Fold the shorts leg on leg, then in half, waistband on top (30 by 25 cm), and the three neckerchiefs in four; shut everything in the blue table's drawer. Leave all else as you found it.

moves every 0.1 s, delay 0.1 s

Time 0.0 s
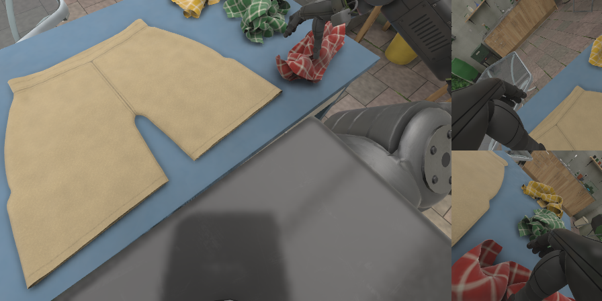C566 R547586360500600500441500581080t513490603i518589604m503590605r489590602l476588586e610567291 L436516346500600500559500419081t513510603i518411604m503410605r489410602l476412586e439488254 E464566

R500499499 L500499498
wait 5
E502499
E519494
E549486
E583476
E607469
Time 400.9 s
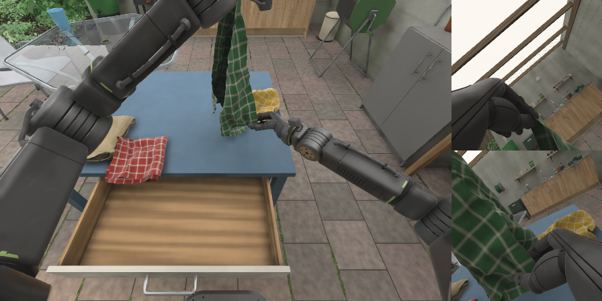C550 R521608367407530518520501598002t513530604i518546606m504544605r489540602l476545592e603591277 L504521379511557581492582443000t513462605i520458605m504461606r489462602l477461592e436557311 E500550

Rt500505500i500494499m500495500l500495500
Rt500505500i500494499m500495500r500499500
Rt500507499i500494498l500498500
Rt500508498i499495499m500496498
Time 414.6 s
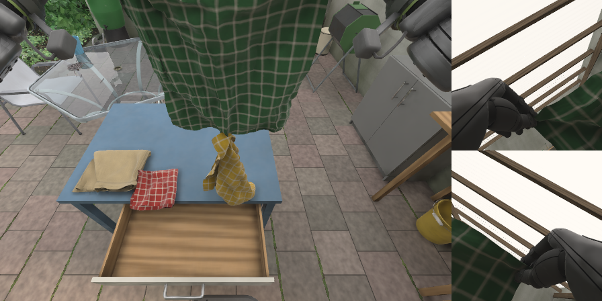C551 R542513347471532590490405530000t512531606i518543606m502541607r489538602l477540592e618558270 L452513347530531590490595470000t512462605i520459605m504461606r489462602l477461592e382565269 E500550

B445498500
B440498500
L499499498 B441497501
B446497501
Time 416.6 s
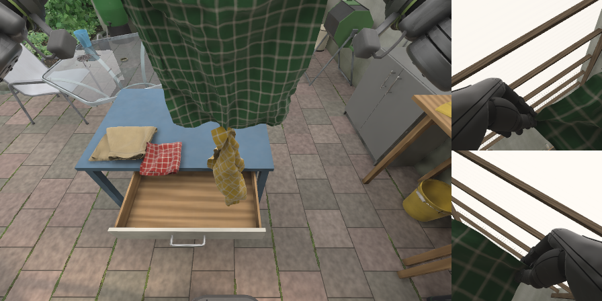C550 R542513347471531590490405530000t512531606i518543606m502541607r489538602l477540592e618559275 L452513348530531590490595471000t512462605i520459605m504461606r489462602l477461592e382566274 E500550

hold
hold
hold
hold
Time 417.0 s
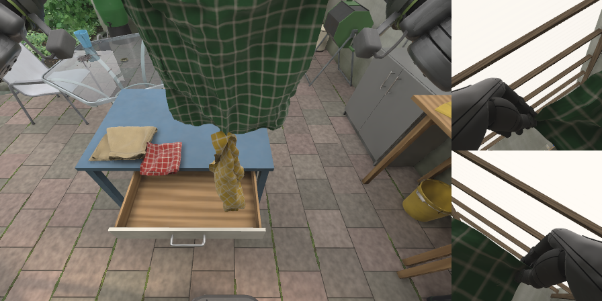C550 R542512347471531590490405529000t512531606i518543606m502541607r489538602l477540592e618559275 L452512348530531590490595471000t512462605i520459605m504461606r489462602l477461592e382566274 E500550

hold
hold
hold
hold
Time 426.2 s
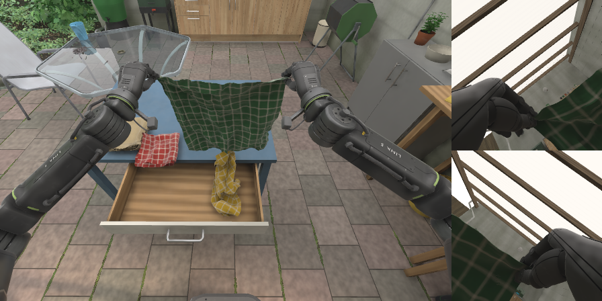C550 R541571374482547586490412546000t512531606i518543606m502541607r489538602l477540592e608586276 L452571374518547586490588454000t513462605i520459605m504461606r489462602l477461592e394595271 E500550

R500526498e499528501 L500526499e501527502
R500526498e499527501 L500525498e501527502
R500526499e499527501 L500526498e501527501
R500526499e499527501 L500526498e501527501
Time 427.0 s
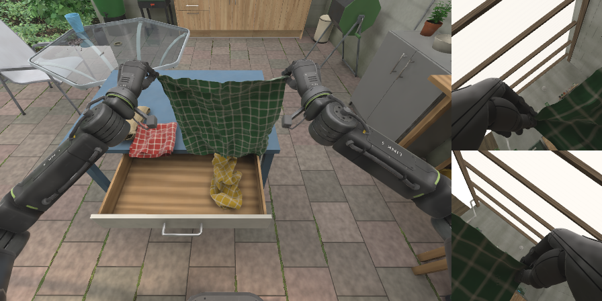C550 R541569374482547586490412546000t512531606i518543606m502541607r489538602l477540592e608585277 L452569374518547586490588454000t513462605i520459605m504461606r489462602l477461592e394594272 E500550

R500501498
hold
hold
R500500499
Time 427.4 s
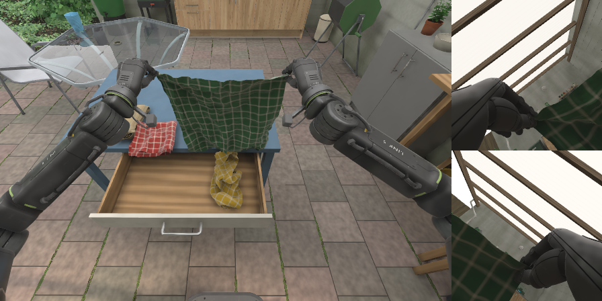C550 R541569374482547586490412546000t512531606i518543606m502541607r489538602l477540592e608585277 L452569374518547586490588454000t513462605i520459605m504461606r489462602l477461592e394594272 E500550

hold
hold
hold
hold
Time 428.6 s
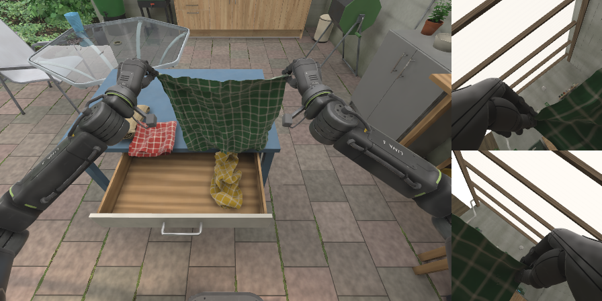C550 R541569374482547586490412546000t512531606i518543606m502541607r489538602l477540592e608585277 L452569374518547586490588454000t513462605i520459605m504461606r489462602l477461592e394594272 E500550

hold
hold
hold
hold
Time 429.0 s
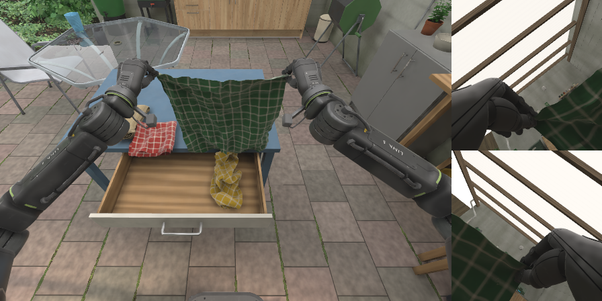C550 R541569374482547586490412546000t512531606i518543606m502541607r489538602l477540592e608585277 L452569374518547586490588454000t513462605i520459605m504461606r489462602l477461592e394594272 E500550

hold
hold
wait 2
R500503499 L500503499499500500500
R500506499499500500500 L500506499
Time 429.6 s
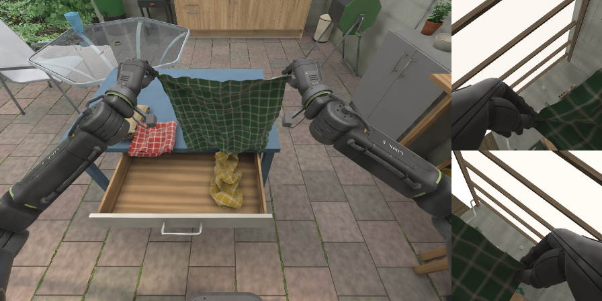C550 R541569374482547586490412546000t512531606i518543606m502541607r489538602l477540592e608586277 L452569374518547586490588454000t513462605i520459605m504461606r489462602l477461592e394594272 E500550

R501510499 L499510499
R501511499 L499511499499500501500
R501512499499500500500 L499513499
R500513499498500500500 L499513499498500501500
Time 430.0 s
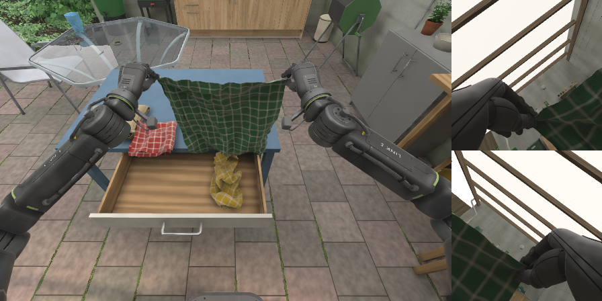C550 R541573374482548586490412547000t512531606i518543606m502541607r489538602l477540592e607587276 L452573374518548586490588453000t513462605i520459605m504461606r489462602l477461592e394595271 E500550

R500514499 L499514499
R500514500498500500500 L498514500498500500500
R500514500498500500500 L498515500498500500500
R501514501 L498514500498500500500
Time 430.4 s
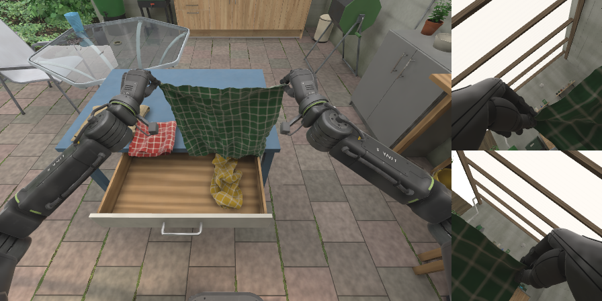C550 R541577374482550585490413549000t512531606i518543606m502541607r489538602l477540592e607589275 L452578374518550585490587451000t513462605i520459605m504461606r489462602l477461592e395597270 E500550

R501514501498500499500 L499513500498500501500
R500512501498500499500 L499512501498500501500
R500511501 L499511501498500501500
R500509502498501500500 L498510502
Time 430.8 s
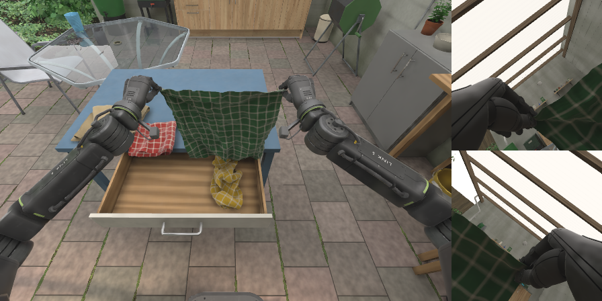C550 R542582375482552584489415551000t512531606i518543606m502541607r489538602l477540592e606591274 L451582375518552584489585449000t513462605i520459605m504461606r489462602l477461592e395598269 E500550

R500507505 L499508504499499500500
R500506508 L499506508
R500505513500501500500e493500509 L500504512
R500504517e491500511 L500504517500499500500
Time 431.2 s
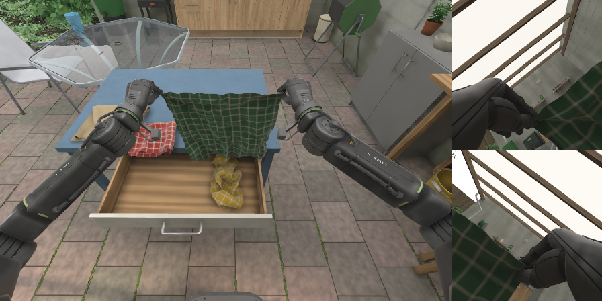C550 R542585377483553583490415552000t512531606i518543606m502541607r489538602l477540592e605592276 L451585377517553583489585448000t513462605i520459605m504461606r489462602l477461592e397599270 E500550

R500503520500502500500 L500503520500498500500
R500503522 L500503522
R500503523 L501503523
R500503523500501500500 L501504523500499500500
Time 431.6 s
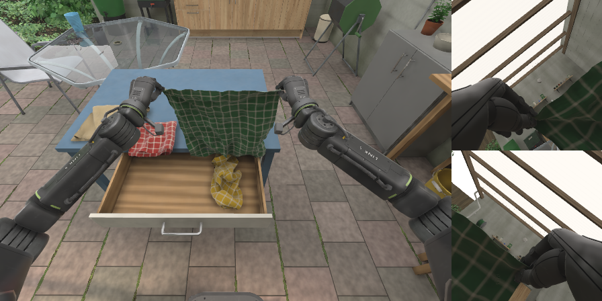C550 R542587384484553583491415552000t512531606i518543606m502541607r489538602l477540592e601592280 L451586384516553583490585448000t513462605i520459605m504461606r489462602l477461592e401600275 E500550

R499504521500501500500 L500504522500498500500
R500505520 L500505520
R500506518500501500500 L500506518
R500507517 L500507517
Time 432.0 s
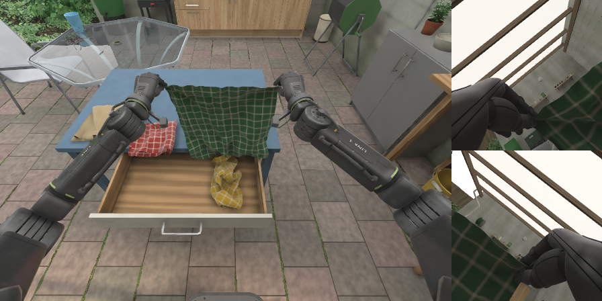C550 R542588391485553583491415553000t512531606i518543606m502541607r489538602l477540592e596593283 L451588391515553583491585448000t513462605i520459605m504461606r489462602l477461592e406600279 E500550

R500508516500501500500 L500508516500499500500
R499509516500501500500 L500509516
R500510515 L500510515
R500510515500501500500e484504509 L500510515500499501500
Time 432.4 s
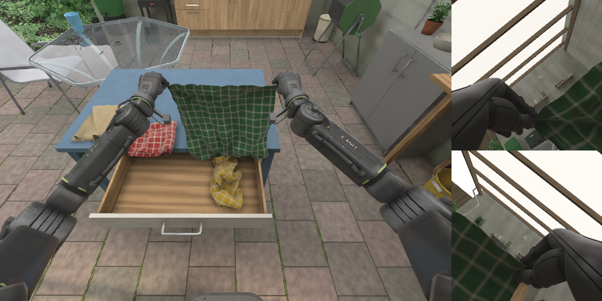C550 R541591397486553583492415553000t512531606i518543606m502541607r489538602l477540592e591595286 L451591397514553583491585447000t513462605i520459605m504461606r489462602l477461592e411601282 E500550

R500511514e484504508 L500510514
R500510514500501500500e483504508 L500510514500499500500
R500510513e482505507 L500511513500499500500
R500510512501501500500e481505507 L500511513
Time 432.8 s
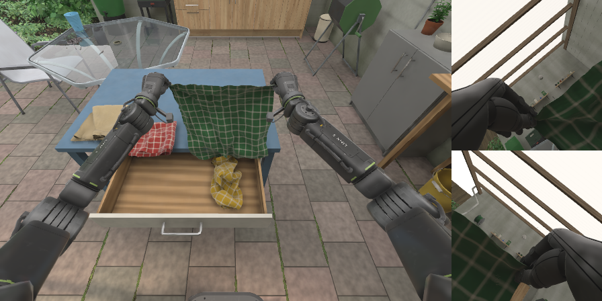C550 R542595403486554583492416553000t512531606i518543606m502541607r489538602l477540592e586596288 L451595403513553583491585447000t513462605i520459605m504461606r489462602l477461592e416602285 E500550

R500511511 L500511512500499500500
R500511510500501500500 L500510511
R500511510500501500500 L500510510500499500500
R500510509 L500509509
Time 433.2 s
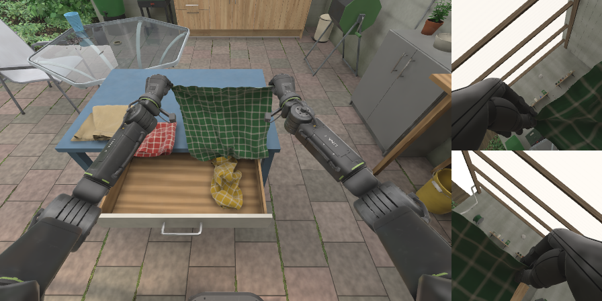C550 R542599407487553584492415553000t512531606i518543606m502541607r489538602l477540592e581598290 L451599407513553584492585447000t513462605i520459605m504461606r489462602l477461592e421603287 E500550

R500509508500501500500 L500509508
R500508507 L501509507500499500500
R500507506 L500508506
R500507505 L501507505
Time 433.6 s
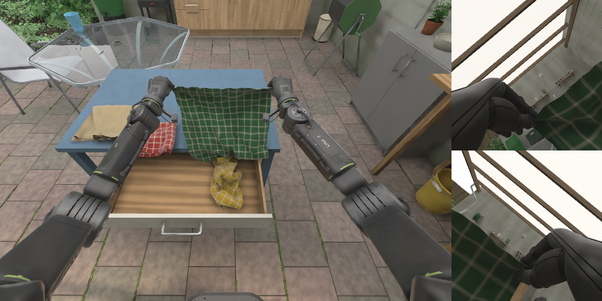C550 R542602410488553584493415553000t512531606i518543606m502541607r489538602l477540592e575599291 L451603410512553584492585447000t513462605i520459605m504461606r489462602l477461592e426603289 E500550

L500504503
R499502500
hold
L500499498
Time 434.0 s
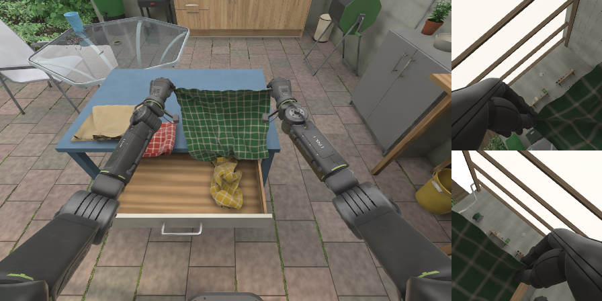C550 R542604412488553584493415553000t512531606i518543606m502541607r489538602l477540592e572600291 L451604412512553584492584447000t513462605i520459605m504461606r489462602l477461592e428603289 E500550

hold
hold
hold
hold
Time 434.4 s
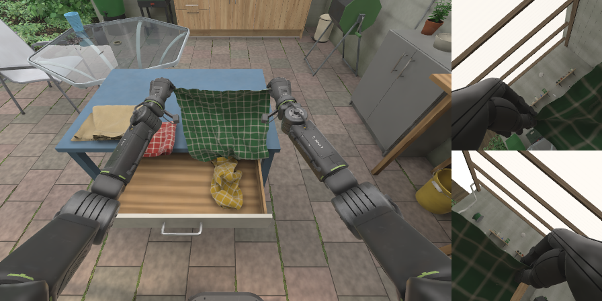C550 R541604412488553584493415553000t512531606i518543606m502541607r489538602l477540592e572600291 L451604412512553584492584447000t513462605i520459605m504461606r489462602l477461592e429603289 E500550

R500497498
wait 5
L500499498
R501498496 L500499496 B502500500
R501498495 L500499495 B504500500
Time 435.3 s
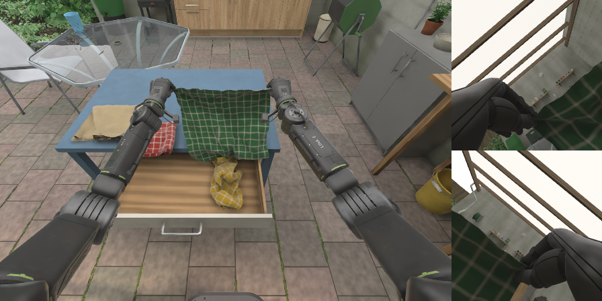C550 R541604412488553584493415553000t512531606i518543606m502541607r489538602l477540592e573600291 L451604412512553584492584447000t513462605i520459605m504461606r489462602l477461592e428604290 E500550

R501499493 L500499494 B505500500
R501500492 L500499493 B506500500
R501499490 L500498490 B507501500
R500498488 L500498488 B508501500
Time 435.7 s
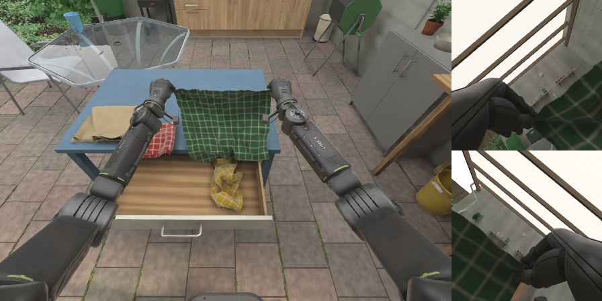C550 R542604410488553584493415553000t512531606i518543606m502541607r489538602l477540592e575601290 L451604410512553584492584447000t513462605i520459605m504461606r489462602l477461592e426605288 E500550

R500498487 L500499487 B509501500
R500498486 L501500486 B511500500
R501499485 L501499485 B512501500
R501500484 L502500483e490506489 B513501500
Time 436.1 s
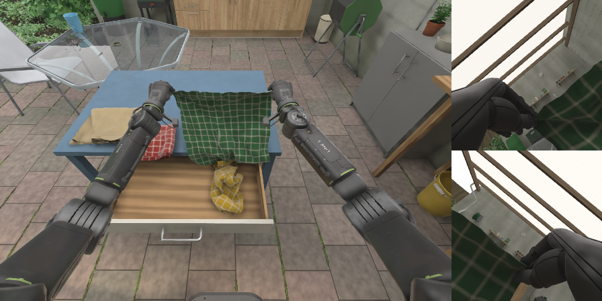C550 R542604406488553584493415553000t512531606i518543606m502541607r489538602l477540592e579602288 L451604406512553584492585447000t513462605i520459605m504461606r489462602l477461592e424607285 E500550

R501499482 L501499482e489505489 B514501500
R500498480 L500499480e489505488 B514500500
R501499480 L501499480e490506487 B515501500
R502499479 L501499479e490506487 B516501500
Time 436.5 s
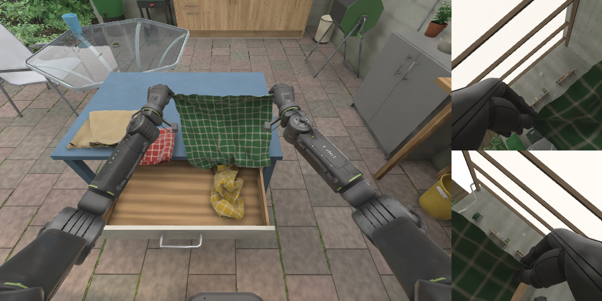C550 R542604400488553584493415553000t512531606i518543606m502541607r489538602l477540592e584603284 L451604400512554584492584447000t513462605i520459605m504461606r489462602l477461592e420609281 E500550

R501499479 L501499479e490506486 B517501499
R501500479 L501500479e490506486 B517501499
R501500478 L502499478e491506485 B517501500
R501500477 L501499477e491505485 B517501500
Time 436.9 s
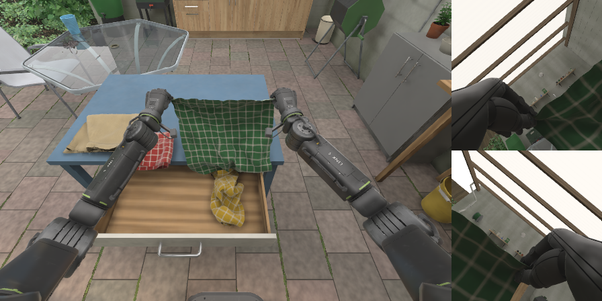C550 R542604394488553584493415553000t512531606i518543606m502541607r489538602l477540592e589604280 L452604393512554584492584447000t513462605i520459605m504461606r489462602l477461592e416611276 E500550

R501499477 L501499477e492505484 B517501500
R501499477 L501499477e492505485 B517501500
R501499477 L501500477e493505485 B517501500
R501499477 L501500478e493504485 B517501500
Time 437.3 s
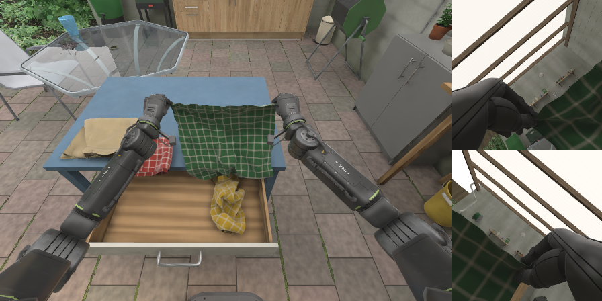C550 R543604386488553584493415553000t512531606i518543606m502541607r489538602l477540592e593604275 L452604386512553584492584447000t513462605i520459605m504461606r489462602l477461592e413612270 E500550

R501499478 L501499478e494504485 B517501500
R501499479 L501499478e494504485 B517501500
R501499479 L501499479e494504486 B516501500
R501499480 L501499480e494503487 B515501500
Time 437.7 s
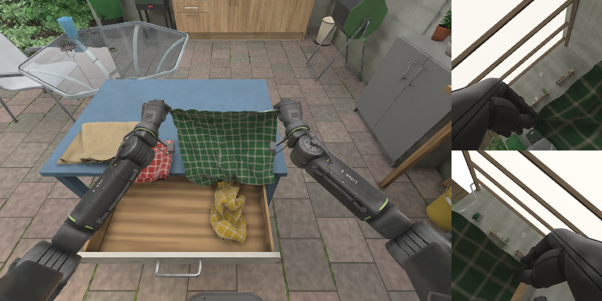C550 R543604379488553584493415553000t512531606i518543606m502541607r489538602l477540592e596605271 L452604379512554584492584447000t513462605i520459605m504461606r489462602l477461592e410614265 E500550

R501499480 L501499481e495503487 B515501500
R501499481 L501499481e496502487 B514501499
R501499483 L501500483e496502488 B513501499
R501500484 L501500484e497502489 B512501500
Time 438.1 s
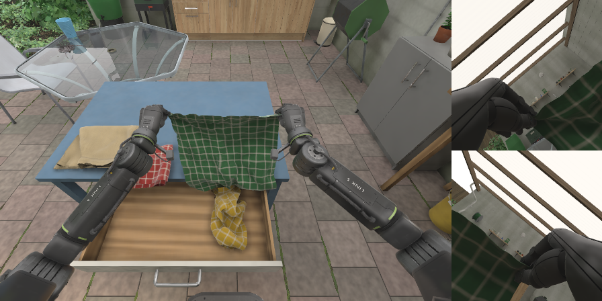C550 R543604373488553584493415553000t512531606i518543606m502541607r489538602l477540592e599605266 L453604373512554584492584447000t513462605i520459605m504461606r489462602l477461592e409615260 E500550

R501499485 L501499485e497502490 B511500500
R500500487 L500499486e497502491 B510500500
R501499488 L501499488e498501492 B508500500
R500499489 L501499489e498501493 B507501500
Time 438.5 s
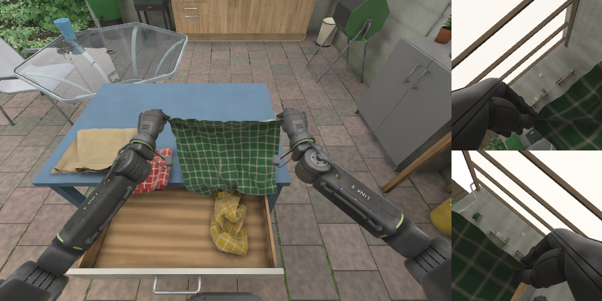C550 R544604369488553584493415553000t512531606i518543606m502541607r489538602l477540592e601605263 L453604369512553584492585447000t513462605i520459605m504461606r489462602l477461592e407615256 E500550

R500499490 L500499491e499501494 B506501500
R500499492 L500499492e499501496 B505501500
R500499495 L500500494e499501497 B504500500
R501500496 Le499500498
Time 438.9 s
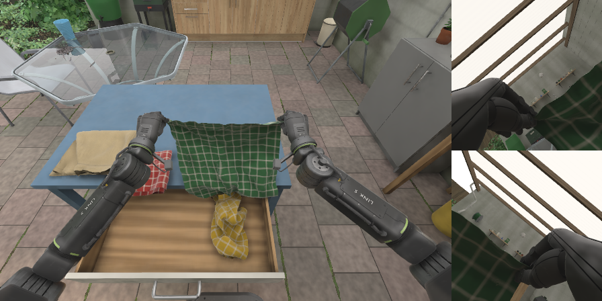C550 R544604366488553584493415553000t512531606i518543606m502541607r489538602l477540592e602605262 L453604366512553584492585447000t513462605i520459605m504461606r489462602l477461592e407616254 E500550

hold
L500499498
hold
R499499499
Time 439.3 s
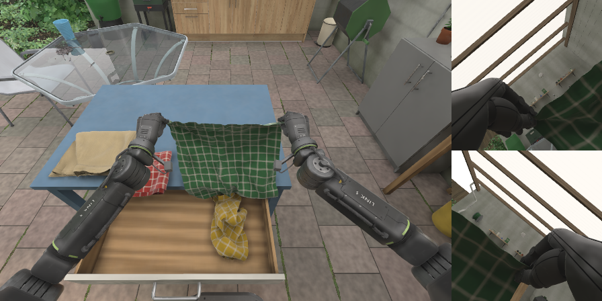C550 R544604365488553584493415553000t512531606i518543606m502541607r489538602l477540592e602605261 L453604365512553584492585447000t513462605i520459605m504461606r489462602l477461592e407615254 E500550

hold
hold
hold
R500499499 L500499499
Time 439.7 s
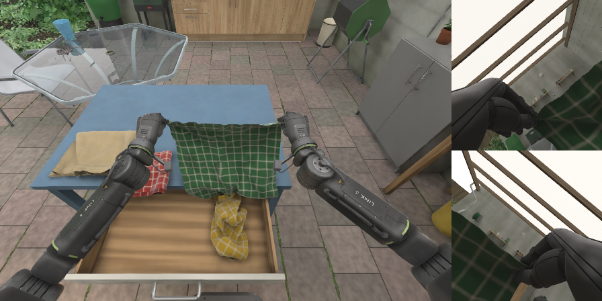C550 R544604366488553584493415553000t512531606i518543606m502541607r489538602l477540592e602605261 L453604365512553584492584447000t513462605i520459605m504461606r489462602l477461592e407615254 E500550

R500501502 L500500502
R499502506 L499502506
R499504510 L499504510500499500500
R499505513500501500500 L499505512
R499506515 L499506514
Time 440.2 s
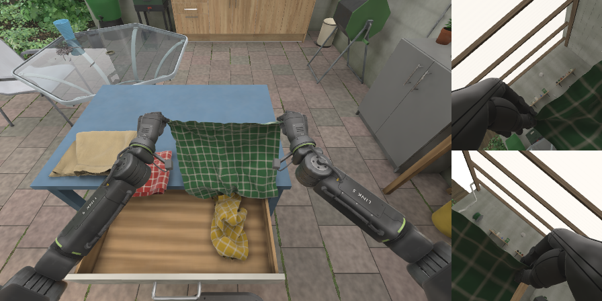C550 R543605369488553584493415553000t512531606i518543606m502541607r489538602l477540592e600606263 L453605368511553584493584447000t513462605i520459605m504461606r489462602l477461592e408616256 E500550

R499506516 L499506516500499500500
R498507517500501500500 L499507517
R498508518 L499508518500498500500
R498509519 L499509519
